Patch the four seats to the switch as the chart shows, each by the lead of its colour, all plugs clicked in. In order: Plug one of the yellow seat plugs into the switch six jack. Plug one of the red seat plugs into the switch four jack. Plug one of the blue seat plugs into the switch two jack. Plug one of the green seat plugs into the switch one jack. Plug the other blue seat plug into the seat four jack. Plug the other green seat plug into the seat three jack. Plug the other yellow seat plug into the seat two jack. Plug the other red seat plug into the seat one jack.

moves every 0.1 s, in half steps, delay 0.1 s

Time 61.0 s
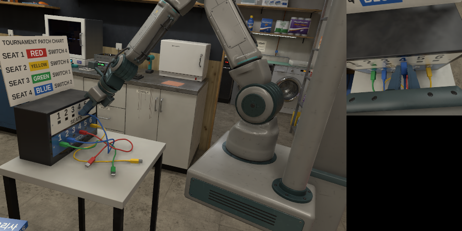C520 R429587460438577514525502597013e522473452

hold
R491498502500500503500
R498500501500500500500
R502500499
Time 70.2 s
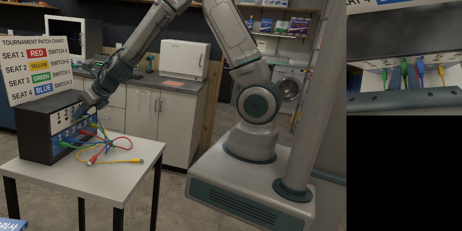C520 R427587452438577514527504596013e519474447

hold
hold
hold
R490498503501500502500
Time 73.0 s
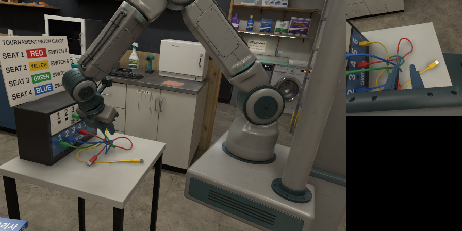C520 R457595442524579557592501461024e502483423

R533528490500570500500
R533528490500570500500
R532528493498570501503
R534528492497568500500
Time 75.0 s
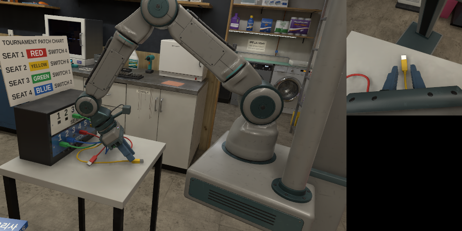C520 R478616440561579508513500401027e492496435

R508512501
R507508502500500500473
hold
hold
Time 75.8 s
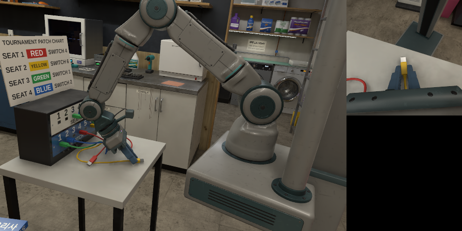C520 R481619440560579508513500401013e492497436

R501458504500482500500
R498444507500468500500
R498438507500452500500
R499436508502440499500
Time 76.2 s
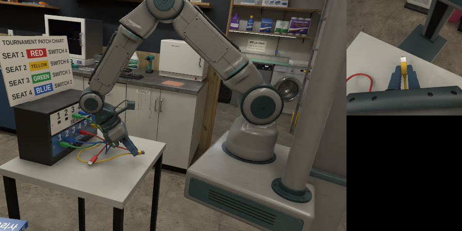C520 R480609441557580520534500406013e497489432

R499438511502432499500
R496440511502430499500
R490446510500428500500
R482454506500428500500
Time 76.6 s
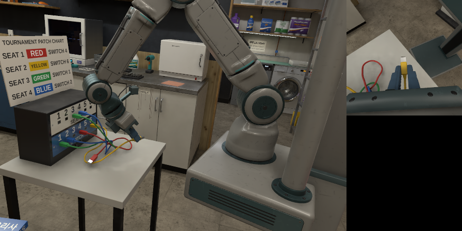C520 R480598443544579542570500428013e505481427

R470466503501428502500
R458476502503428500500
R448484498501428502500
R444488496500428500500
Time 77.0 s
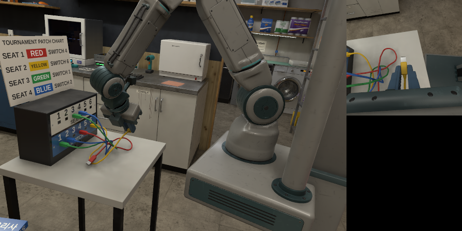C520 R473591444518579559596500472013e513474423

R441490495500430500500
R441490495501430502500
R441490495501428502500
R441490495500428500500
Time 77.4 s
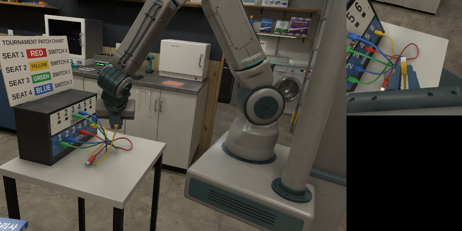C520 R461589443487579560598500521013e517471422

R441490495500428500500
R441490495498428501500
R441490495500428503500
R442490497500430503500
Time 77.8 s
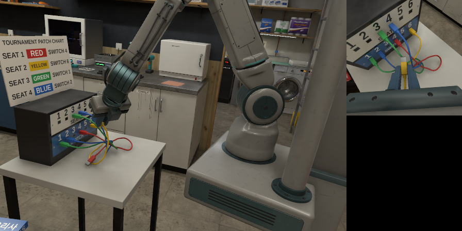C520 R449587441460579546575500566013e522468424

R440492498500432500500
R442494500500438500500
R445498504500452500500
R451500505498466501500
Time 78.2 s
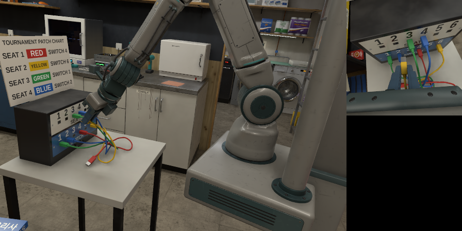C520 R437586441443579524538500592013e523468429

R461502505498482501500
R474502505
hold
R496500501500500500500
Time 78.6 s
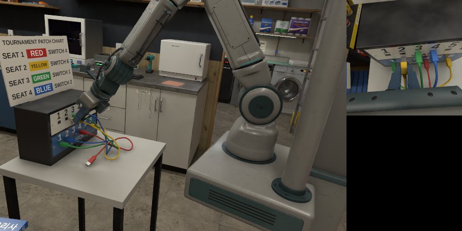C520 R430587442441579517527500596013e520470434

hold
hold
hold
R496500501
R487500503
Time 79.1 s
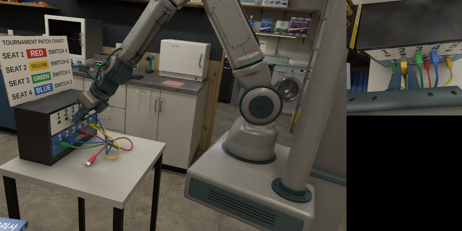C520 R430587442441579516527500596013e519471433

R480502503498500501500
R476502506
R476500508501500502500
R475498507507500502500
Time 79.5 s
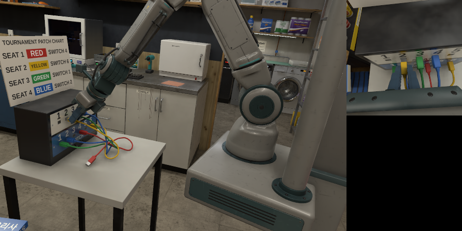C520 R427587443441579515527501596013e517472434

R478498507508500504500
R481498505506500508500
R481498505503500510500
R479498506497500512500
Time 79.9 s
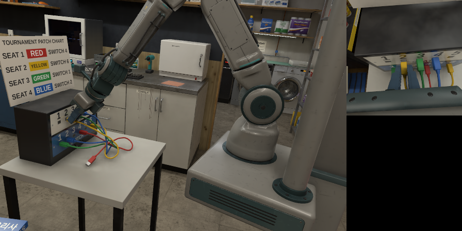C520 R426587443440578518527498596013e516472432

R478498507493500511500
R478496507494500505500
R478496507496500501500
R478496507502502499500
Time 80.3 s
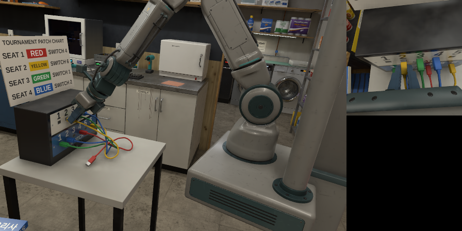C520 R426587443439578515526502597013e517473437

R476496506504502502500
hold
hold
hold
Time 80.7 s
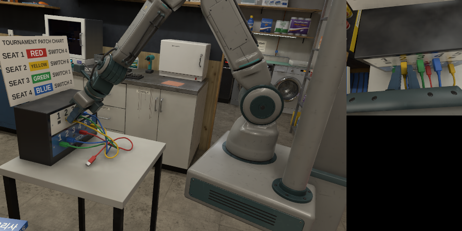C520 R425587443440579516527501596013e516473433

R482496506504500505500
R482498506506500505500
R481498507508500507500
R479498506507500509500
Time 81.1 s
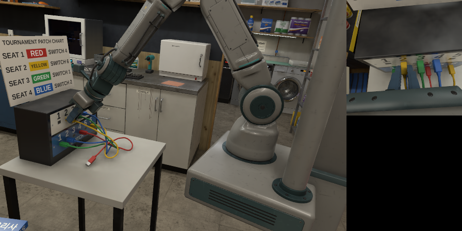C520 R425587443440578517526499596013e516473433

R479498506503500510500
R478498507497500512500
R478498507495500509500
R478496507498500504500
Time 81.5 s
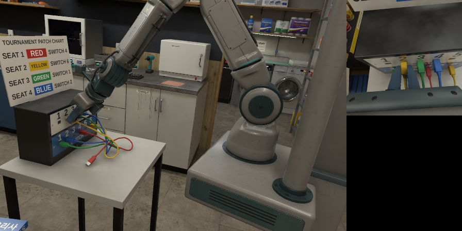C520 R425588443437576516526501596013e516473437

R478496507502502499500
hold
hold
R479496506504500505500
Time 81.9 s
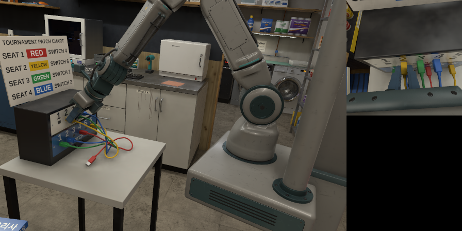C520 R425587443439578516527501596013e516473434

hold
hold
hold
R488498504500500503500
R497500502500500500500
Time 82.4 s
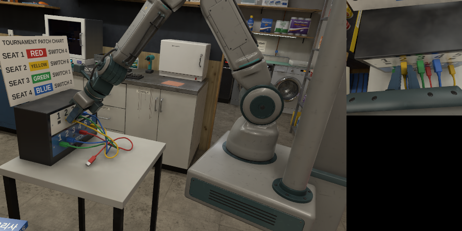C520 R425587443439578516526500596013e516473434

R498500501
R500500500501500502511
hold
hold
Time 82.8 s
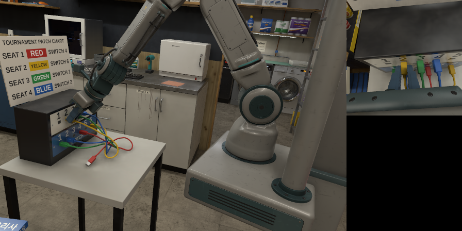C520 R425587443440578516526500597019e516473434

hold
R501498502
R504492499
R510484497
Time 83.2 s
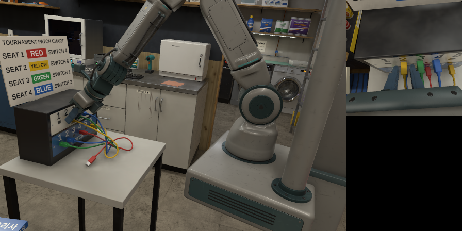C520 R425587443439578516526500597024e516473434

R521476494500498500500
R529470492502494499500
R535474486505482494500
R540484479508468491500
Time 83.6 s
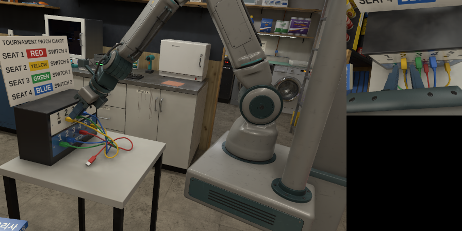C520 R430581441440579514521499598024e523468431

R539496475513454487500
R540504477517444487500
R539510472520436487500
R538516473521434488500
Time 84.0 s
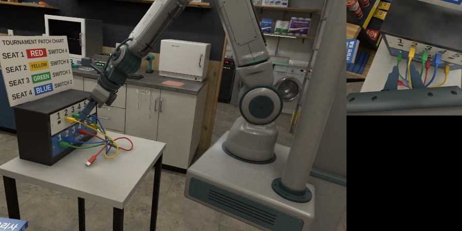C520 R438582436444583501483487598024e529465433

R535522480523434490500
R532528483524434492503
R527536489525434496500
R524540494523434500500
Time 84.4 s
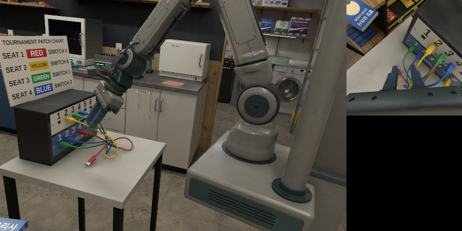C520 R444586433450586492445475580027e529466439

R523544500524434504500
R521544501523436507500
R518550504519444508500e483540579
R512556506515456506500e480548582
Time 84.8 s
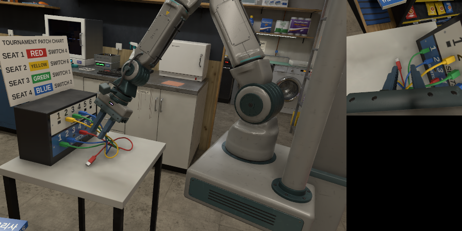C520 R448595432452586484418462543027e527471452

R506558511508470504500
R503554510507482502500
R500542510
R499528506
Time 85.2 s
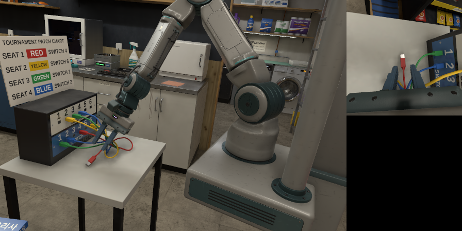C520 R450606434453586480413458525027e522481467

R500514503500498500500
hold
hold
hold
R492514499493500498495
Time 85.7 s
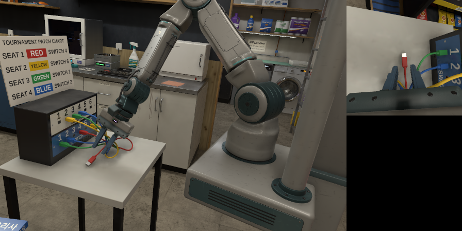C520 R450609435453586480412458524027e520484470

R483526498488500494500
R478534497488500494500
R481532495492500496500
R487526493
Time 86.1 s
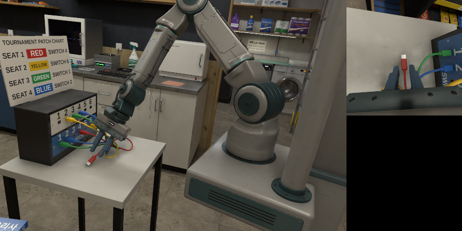C520 R447613434456586475411462526022e517489473

R489520496499500498500
R492512496
R496508498500500500478
R499504498
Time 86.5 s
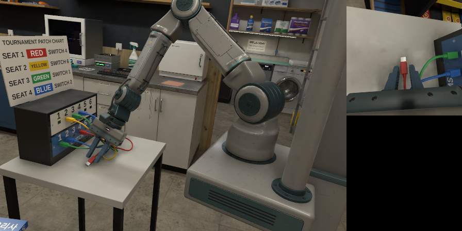C520 R444617433457586473411464527022e513493474

hold
hold
hold
R504492499
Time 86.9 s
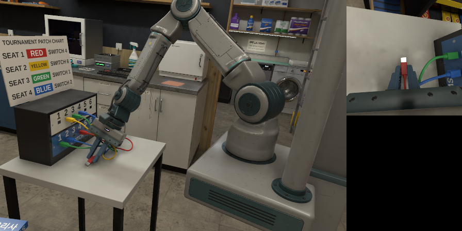C520 R444618433456586473411463527013e513494474

R509478498499504498500
R510460497498512497500
R511450494494522495500
R505444491491536495500
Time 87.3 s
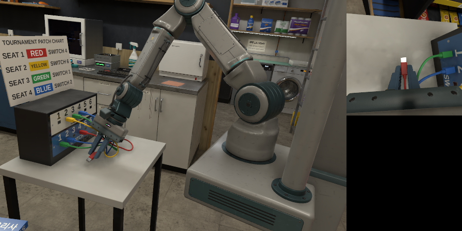C520 R446612433456586475412465532013e515489472

R499446488485548494500
R493450488482558493500
R488456491481562495500e517470469
R485460494480564497500e517480482
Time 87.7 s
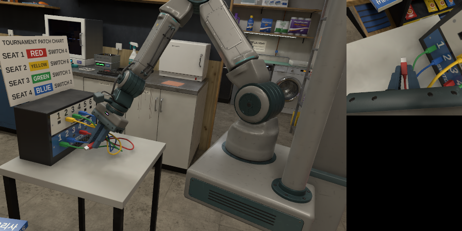C520 R445602431452586481428474564013e520480463

R484462495479566499500e515488496
R479464496478566502500e511496504
R473466501481566505500
R469470506481566507500
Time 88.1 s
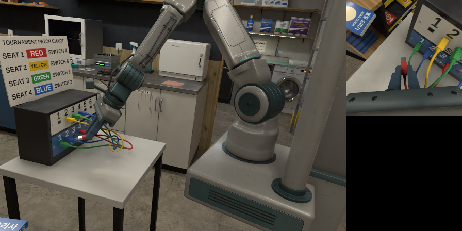C520 R442594430447584492465486592013e523477461

R468470507482564509500
R465474510483560511500
R462478509486554511500
R462486509490542510500
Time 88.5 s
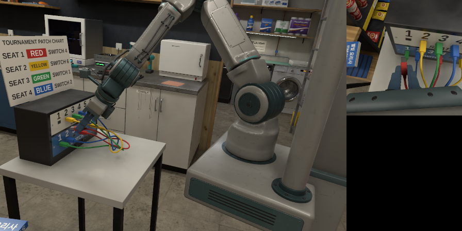C520 R435588431441581507508498600013e522478462

R465492510495530506500
R472498509498518504500
R479502506
R490502503
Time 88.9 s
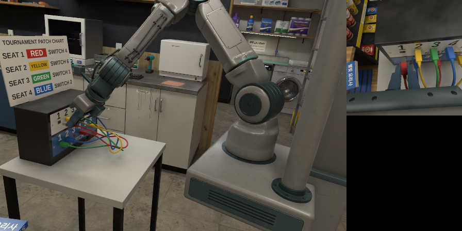C520 R428587433440579515527502596013e518481461

hold
hold
hold
hold
R500498500498500494500
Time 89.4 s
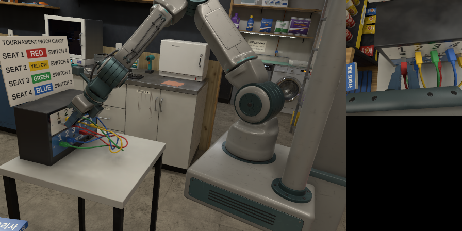C520 R427587433440579515527502596013e517482461

R502496499496500488500
R502494499495500484500
R500494497495498484500
hold
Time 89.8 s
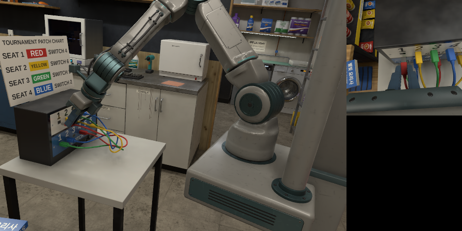C520 R428587433447584513527502596013e517481460

hold
hold
hold
R490500503
R479500506
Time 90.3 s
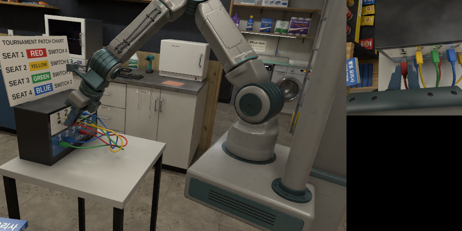C520 R427586433449585512526502596013e517481461

R475500507
R476500508501500502500
R476500508504500502500
R481502505507502502500
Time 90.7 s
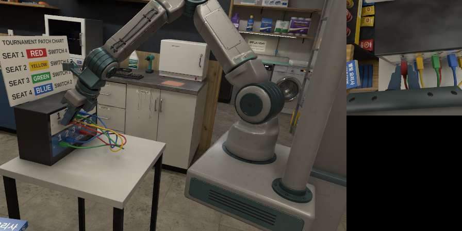C520 R424586434449585512526502596013e515483461

R484502505505502504500
R482502506506500508500
R482502506500500510500
R479502506494500512500
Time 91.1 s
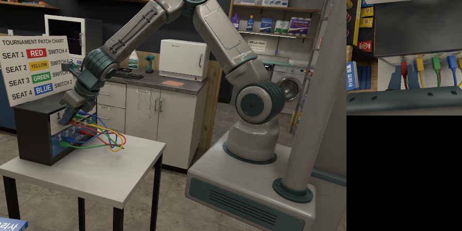C520 R424586434448584515527500596013e514483460

R479502506492498506500
R479500506493500501500
R479500506499500498500
R479500506502500499500
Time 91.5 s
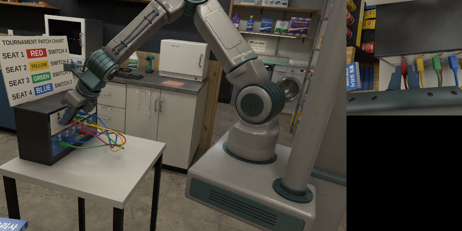C520 R424587434447584511527504596013e515482461

R482500506503500500500
hold
hold
hold
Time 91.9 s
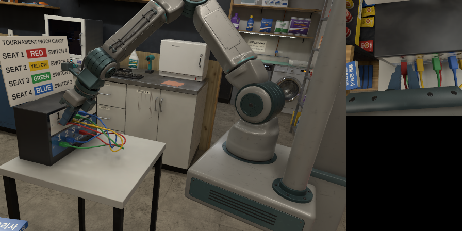C520 R423586434449585512526502596013e515483461

R481500507501500507500
R481500507499500511500
R479502509497500512500
R479502509497500512500
R479502509501502512500
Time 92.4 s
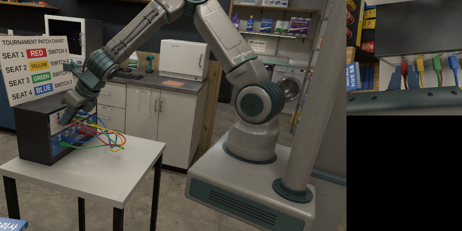C520 R423587434446584511526504596013e515482461

R479502509506502511500
R477502510506502508500
R482500509506500505500
R488498507503500500500
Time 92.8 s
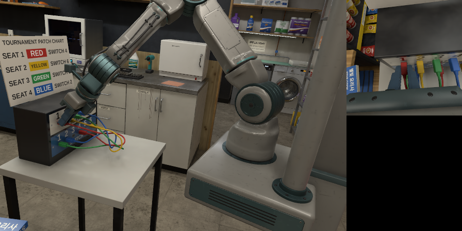C520 R422587434442580513527503596013e514483460

R486498508500500497500
R485498509498500497500
R485498509497500500500
hold
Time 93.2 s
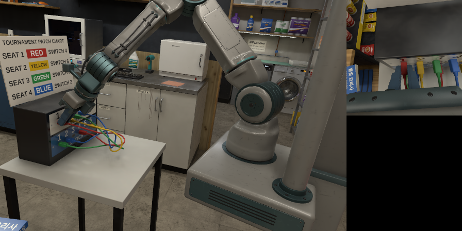C520 R422587434444582513526503596013e514483460

R483498508
hold
hold
R491498505501500502500
